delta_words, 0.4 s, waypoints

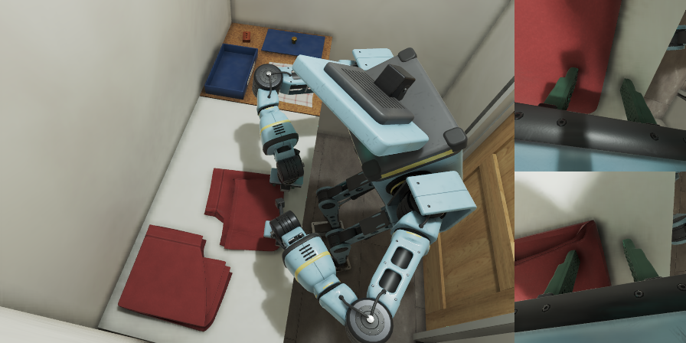R 104 1038 583, -1 96 27, 99 4 -12, 60. L 81 1037 385, -1 97 24, 99 4 -13, 59. Base. Camera 1059, 0 85 52, 100 0 0

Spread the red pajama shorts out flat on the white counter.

R right 2 down 2 tipright 1 close 1 L right 1 down 1 near 1 tipright 1 close 1 B492501504
